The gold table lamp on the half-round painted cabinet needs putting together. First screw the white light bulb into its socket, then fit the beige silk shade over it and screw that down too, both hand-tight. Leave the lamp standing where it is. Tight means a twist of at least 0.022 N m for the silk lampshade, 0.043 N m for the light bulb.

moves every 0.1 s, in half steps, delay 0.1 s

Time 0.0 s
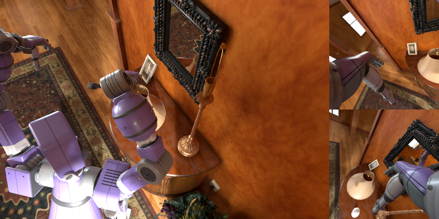C560 R471672372500600500519500598096t515488623i521606624m504606625r487607622e498675303 L380672411500600500481500402096t515512623i521394624m504394625r487393622e338683364

hold
R499494497e497492494 L499492497
R498478495e490474481 L498476495e499480493
R498458492503500499500e486454472 L499458490503500499500e499462490
R497444489e484442472 L499444490e504452489
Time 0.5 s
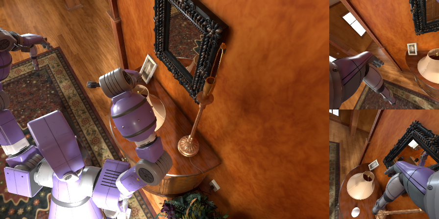C560 R471670371500600500519500598096t515488623i521606624m504606625r487607622e497672302 L380669411500600500481500402096t515512623i521394624m504394625r487393622e338681363

R498438492503500499500e481440477 L498436492503500499500e513446489
R500446496e488446484 L499444497e514452492
R500454500e497450489 L500452500e509456492
R502458501e501454494 L502460501e508458491
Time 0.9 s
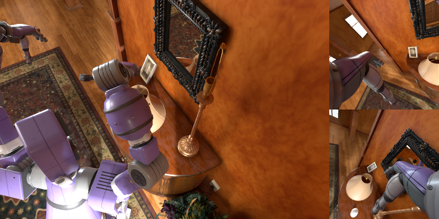C560 R470656369500600502519498598096t515488623i521606624m504606625r487607622e493660297 L379655408501600502481502402096t515512623i521394624m504394625r487393622e340670361

R502462505e503458502 L502464505e511462493
R503476511497500501500e508464507 L503478511499500502500e510472494
R504496518e509480512 L504500518497500501500e506488501
R504508518497500501500 L504510518497500501500
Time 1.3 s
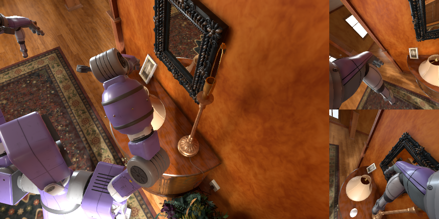C560 R470649370500600501519499598096t515488623i521606624m504606625r487607622e494651297 L380649409500600501481501402096t515512623i521394624m504394625r487393622e342662359

hold
R499496497 L499496497500500500500
hold
hold
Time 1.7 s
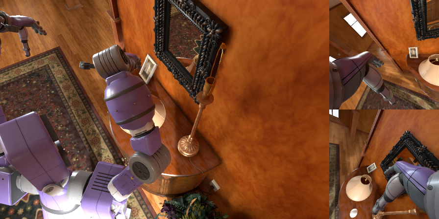C560 R471650372500600500519500598096t515488623i521606624m504606625r487607622e495650299 L380651412500600500481500402096t515512623i521394624m504394625r487393622e343662360

Rm500497500
Ri498500500m500480498r500487501
Ri496500500m501453483r500460494
Ri495500500m502444459r502439468
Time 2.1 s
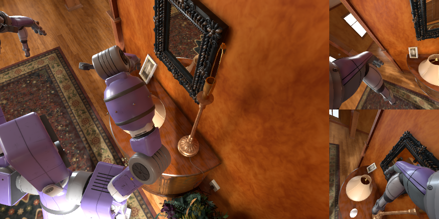C560 R471650372500600500519500598096t515488623i520606624m504593624r487598622e495650298 L380650411500600500481500402096t515512623i521394624m504394625r487393622e343662360

Rm502461454r503450451
Ri498500500m501485468r503476453
hold
Rm500500496r500500491
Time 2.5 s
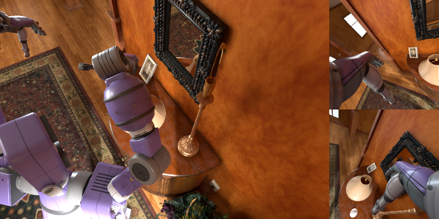C560 R471650372500600500519500598071t515488623i516605624m506544577r490540571e495650298 L380650411500600500481500402096t515512623i521394624m504394625r487393622e343662359

Rt500501500i499500500r500500498
R514508492502490501500i500499500r500500499
R534522485502478504500t500502501
R559538469503462506500i500498501
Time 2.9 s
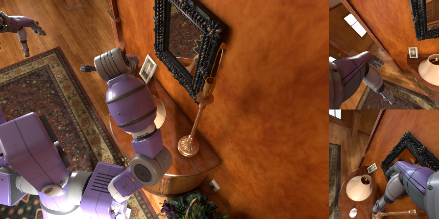C560 R472651371500600501514499599070t515489623i515604624m506544574r490540566e496651298 L380650411500600500481500402096t515512623i521394624m504394625r487393622e343662359

R577550454505450507500t500503501i500497501
R582558448509442508500
R578564448515442506500t500503501i500496501
R573574452519444504500t500505501i500495501
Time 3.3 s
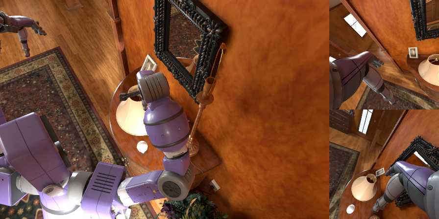C560 R486661363495600504483495598066t515491624i515602625m506544574r490540566e514667291 L380650411500600500481500402096t515512623i521394624m504394625r487393622e343662359

R569580459521448503500t500501500i500498500
R564590465524452502500t500502500i500498500
R557596468530454501500t500511502i500488502m500500498r500500498
R546600471533458498500t500502500i500497500m500499500r500501500
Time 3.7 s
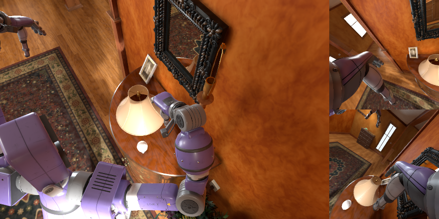C560 R501680354487597519445477580060t515495625i515597626m506544574r490540566e529692282 L380650411500600500481500402096t515512623i521394624m504394625r487393622e343662359

R539604476534462496500t500505501i500494501m500499500
R529610482537468496500t500494499i500506499m500500501r500500501
R522614485538470494500t500500499i500500499e485626457
R511616488538474494500
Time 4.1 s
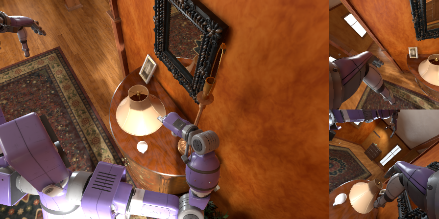C560 R509703350482589541426460554055t515498625i515593626m506543574r490541566e531720274 L380650411500600500481500402096t515512623i521394624m504394625r487393622e343662359

R503612490539480492500
R493614492538484489500t500503500i500497500
R486616492539486488500t500504500i500496500e437618469
R476612493538490485500i500495500e425610469
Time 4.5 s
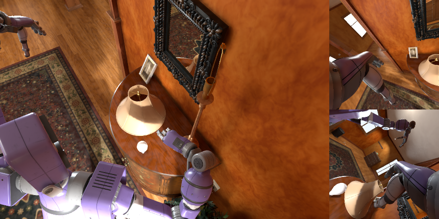C560 R509726349480576562417453530051t515500625i515590626m506544574r490540566e523747267 L380650411500600500481500402096t515512623i521394624m504394625r487393622e343662359

R467612493539492483500t500504500i500496500e409610474
R460606493539496481500t500503500i500497500e396602476
R452606491538500478500t500504500i500497500
R442606488535502474500
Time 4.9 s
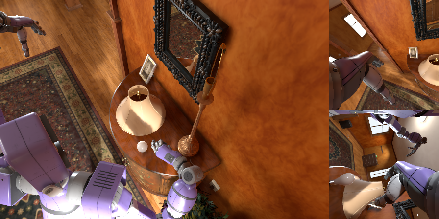C560 R502749349485557581410458514044t515505625i515585625m506544574r490540566e505770261 L380650411500600500481500402096t515512623i521394624m504394625r487393622e343662359

R433600488536504470500t500503500
R426592485534506464500t500503500e342544459
R420582482533510459500t500506500i500493500m500500499e348504435
R424578484528510458500t500513499i501485499m500500497r500500497e371474420
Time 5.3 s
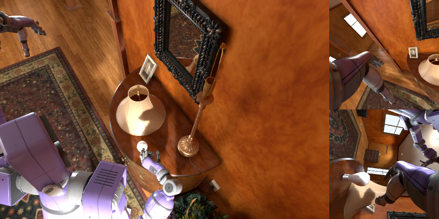C560 R488769346500536593403477509040t516509625i515584625m506544574r490540566e473785254 L380650411500600500481500402096t515512623i521394624m504394625r487393622e343662359

R433578492524510461500t499501500i499501500m501500500r499500500e400458425
R458576506516506472500i499507500m500500501r500500501e451466449
R481574517508504486500i499509500e498478471
R498564520t500497500e529490489
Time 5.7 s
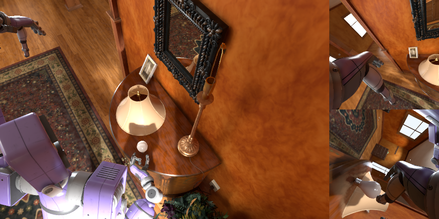C560 R477783346513520597401498513034t515513625i515580626m507544574r490540565e452779240 L380650411500600500481500402096t515512623i521394624m504394625r487393622e343662359

R504550518e535496495
R502530513498498499500e529498498
Re514498496
hold
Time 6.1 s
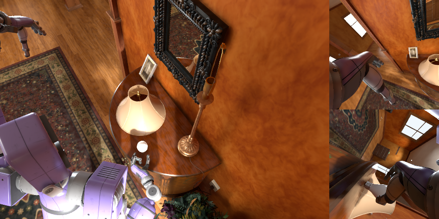C560 R476793349513519597401500514038t515510625i515583625m506544574r490540566e457777238 L380650411500600500481500402096t515512623i521394624m504394625r487393622e343662359

hold
hold
hold
R501506507t500501500i500499500e508502502
R501516514t500503500i500497500e518504505
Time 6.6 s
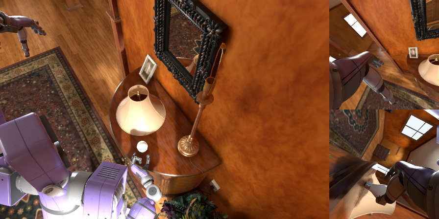C560 R476793349513519597401500513038t515510625i515583625m506544574r490540566e458777238 L380650411500600500481500402096t515512623i521394624m504394625r487393622e343662359

R502524524500502500500t500504500i500496500r500500499e527504509
R502528529t501508500i501492500m500500498r500500497e532504509
R502524529t500503500i500497500m500500501r499500500e526508515
R501520526t500502500i500497500m501500500r500500501
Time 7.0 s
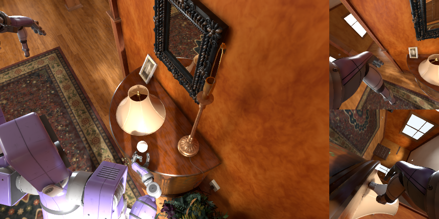C560 R477798354514519597401500514031t515515625i515579625m506544574r490540565e463778240 L380650411500600500481500402096t515512623i521394624m504394625r487393622e343662359

R502510522t500507499i500492499m500500499r500500499
R501506514t500501500i500498500m500500501r500500501
R501502507i500502500m500500501
Rm500500501
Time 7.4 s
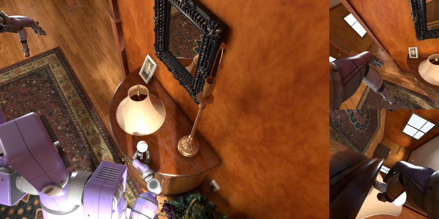C560 R477801358514519597401500514022t515520624i515572625m506544573r490540565e465780243 L380650411500600500481500402096t515512623i521394624m504394625r487393622e343662359

hold
Rt500503500i500498500
Rt500509500i500491500
Rt500513500i500489500
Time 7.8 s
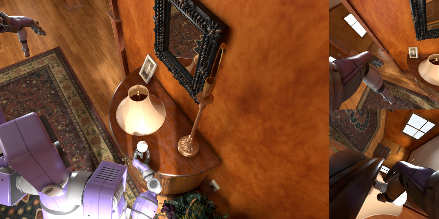C560 R477801359514519597401500514025t515519625i515575625m506544574r490540566e466781243 L380650411500600500481500402096t515512623i521394624m504394625r487393622e343662359

Rt500513500i500489500
Rt500501499i500498500
Rt501504498i501495498m500500499r500500498
Rt501508497i502490497m500500497r500500497
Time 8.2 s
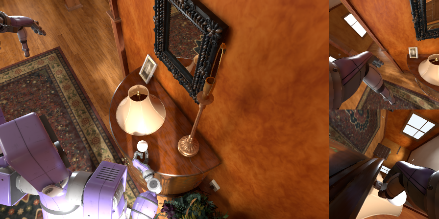C560 R477801359514519597401500514014t515527625i515568626m506544574r490540566e465781243 L380650411500600500481500402096t515512623i521394624m504394625r487393622e343662359

Rt501512497i502489497
Rt501513497i501489497m500500497r500500497
Ri501488497m500500497r500500497
Rm500500497
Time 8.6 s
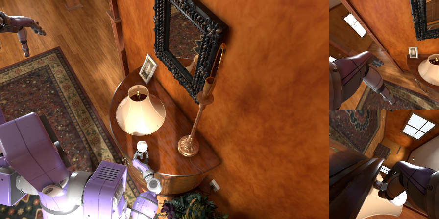C560 R477801359514519597401500514012t515528624i516567625m506544571r490540563e465781243 L380650411500600500481500402096t515512623i521394624m504394625r487393622e343662359

Rt501513497i502487497m500500497r500500497
Rm500500497
R500498500t501514496m500500497r500501497
R500484500m500500497r500501497
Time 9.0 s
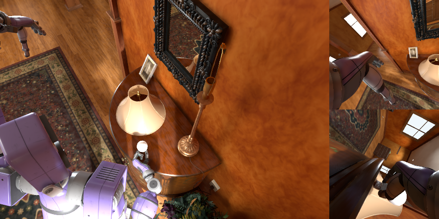C560 R477801359514519597401500514012t515528624i516567625m506544567r490540559e465781243 L380650411500600500481500402096t515512623i521394624m504394625r487393622e343662359

R503466502
R517446514500508500500i501486496m500501498r500501498
R534434533500520500500
R559436559500534500500
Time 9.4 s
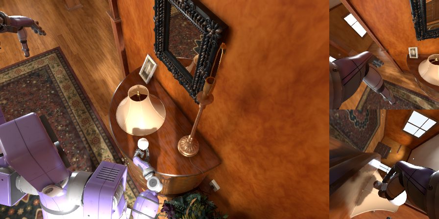C560 R479794360516519597401500516012t515528624i516567625m506544564r490541556e468780243 L380650411500600500481500402096t515512623i521394624m504394625r487393622e343662359

R580444578500544500500
R590452585500548500500e513542586
R593450587500552500500e488554615
R591452586500552500500e485548627
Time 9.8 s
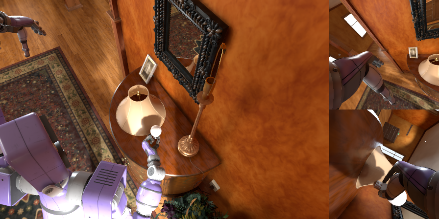C560 R497781376546519586412500547012t515528624i515567625m506545563r490542556e473785255 L380650411500600500481500402096t515512623i521394624m504394625r487393622e343662359

R590448588500552500500e495536638
R583436589500552500500e506518644
R573422585500552500500e516502650
R553404574500550500500e524484645
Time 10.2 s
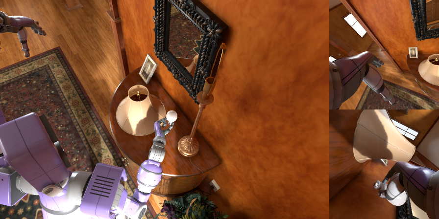C560 R515770392572519567432500573012t515528624i515567625m506545563r490542556e473793283 L380650411500600500481500402096t515512623i521394624m504394625r487393622e343662359

R536388562500548500500e527470647
R513370546500544500500e527454642
R491368532498536499500e518442634
R477366519500530500500e520430622
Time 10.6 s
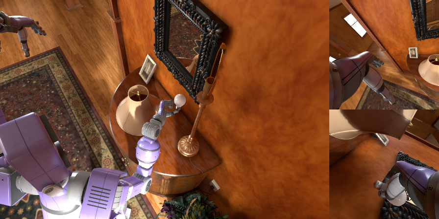C560 R523744405591519537463500593012t515528624i515567625m506545563r490542556e478787313 L380650411500600500481500402096t515512623i521394624m504394625r487393622e343662359

R467366513500526500500e513420620
R465366510500524500500e517404611
R466370511500524500500e511394603
R467364509500524500500e506380595
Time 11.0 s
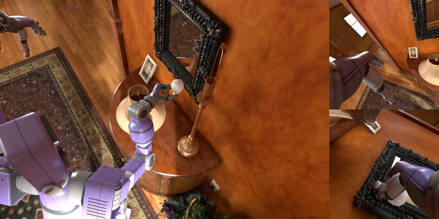C560 R517716407596519519481500598012t515528624i515567625m506545563r490542556e482770337 L380650411500600500481500402096t515512623i521394624m504394625r487393622e343662359

R467374509500522500500e506378579 L500500500
R479420504500514500500e505418544
R493472501
R500498500
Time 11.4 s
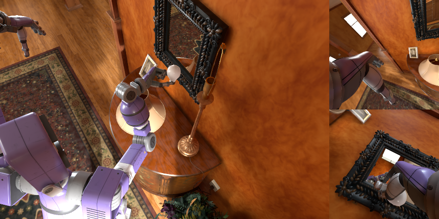C560 R511695408598519505495500600012t515528624i515567625m506545563r490542556e483748353 L380650411500600500481500402096t515512623i521394624m504394625r487393622e343662359

hold
hold
hold
R491446495501508498500
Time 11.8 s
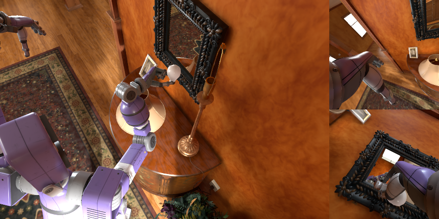C560 R512695408598519506494500600012t515528624i515567625m506545563r490542556e483748353 L380650411500600500481500402096t515512623i521394624m504394625r487393622e343662359

R482394487501516498500
R482370476500516500500
R488380464500510500500
R501386445
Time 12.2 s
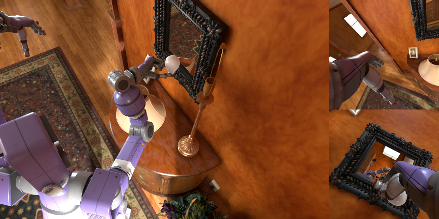C560 R509675404598519496504500600012t515528624i515567625m506545563r490542556e480732360 L380650411500600500481500402096t515512623i521394624m504394625r487393622e343662359

R512398433500502500500
R520408424500498500500
R521416418500496500500
R523422414501494498500e500432491
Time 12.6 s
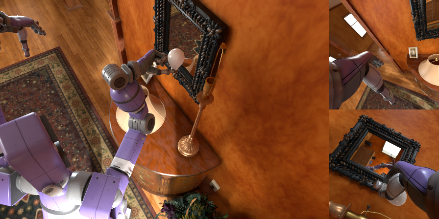C560 R511653389598519496504500600012t515528624i515567625m506545563r490542556e481712361 L380650411500600500481500402096t515512623i521394624m504394625r487393622e343662359

R527426416501492498500e482434495
R532438431500494500500e486440492
R538452446500496500500e503450486
R538474469e513474489
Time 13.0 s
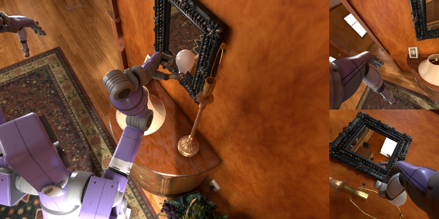C560 R518639373598519501499500600012t515528624i515567625m506545563r490542556e480698359 L380650411500600500481500402096t515512623i521394624m504394625r487393622e343662359

R533490487
R519502499
hold
hold
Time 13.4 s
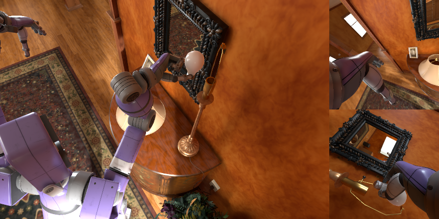C560 R523637370598519502498500600012t515528624i515567625m506545563r490542556e482695357 L380650411500600500481500402096t515512623i521394624m504394625r487393622e343662359

hold
R512500500499500497500
R525502500
R537504500499500497500
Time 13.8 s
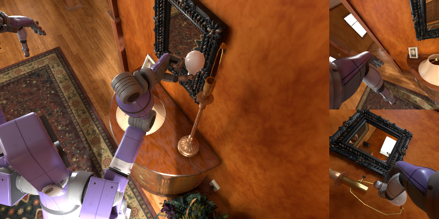C560 R525637370598518502498500600012t515528624i515567625m506545563r490542556e483695357 L380650411500600500481500402096t515512623i521394624m504394625r487393622e343662359

R540504498500500496500
R543504497
R541502496
R540502498
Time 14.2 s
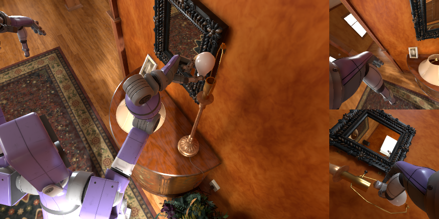C560 R533638370599516502498500600012t515528624i515567625m506545563r490542556e487698356 L380650411500600500481500402096t515512623i521394624m504394625r487393622e343662359

R536500497
R529500498
R522500498
R512500500
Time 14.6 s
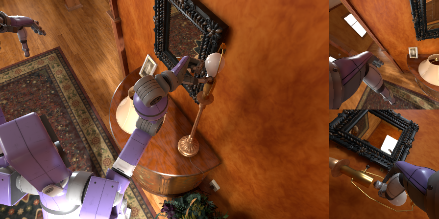C560 R540638370599516502498500600012t515528624i515567625m506545563r490542556e491698354 L380650411500600500481500402096t515512623i521394624m504394625r487393622e343662359

R504500500
hold
hold
R500502500
R500504500
